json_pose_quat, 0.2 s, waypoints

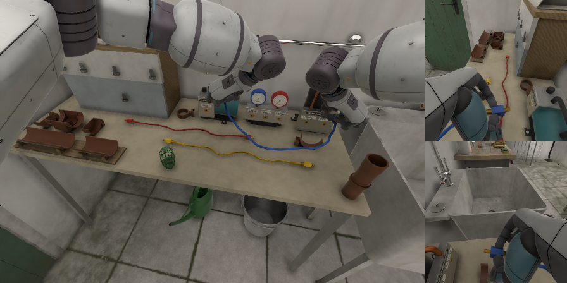R 861 -237 172, 48 3 -88, -31 -93 -20, 4, tips 20 39 133, 27 72 134, 9 56 78. L 849 153 194, 51 6 -86, 43 -88 19, 4, tips 21 -39 133, 27 -72 134, 9 -56 79. Base. Head 16 43. Camera 223 22 593, 70 20 -69, 27 -96 0
{"right": {"position": [0.861, -0.237, 0.172], "rotation": [0.058, -0.952, 0.176, -0.243], "gripper": 0.004, "thumb": [0.020, 0.039, 0.133], "index": [0.027, 0.072, 0.134], "middle": [0.009, 0.056, 0.078]}, "left": {"position": [0.849, 0.153, 0.194], "rotation": [0.033, 0.934, 0.240, 0.264], "gripper": 0.004, "thumb": [0.021, -0.039, 0.133], "index": [0.027, -0.072, 0.134], "middle": [0.009, -0.056, 0.079]}, "base": [0.000, 0.000, 0.000], "head": [0.271, 0.756]}

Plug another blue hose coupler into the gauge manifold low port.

{"right": {"position": [0.871, -0.254, 0.147], "rotation": [0.061, -0.963, 0.119, -0.235], "gripper": 0.000, "thumb": [0.027, 0.065, 0.119], "index": [0.032, 0.050, 0.120], "middle": [0.009, 0.056, 0.077]}, "left": {"position": [0.853, 0.110, 0.161], "rotation": [0.046, 0.949, 0.178, 0.257], "gripper": 0.000, "thumb": [0.028, -0.067, 0.118], "index": [0.033, -0.049, 0.120]}}
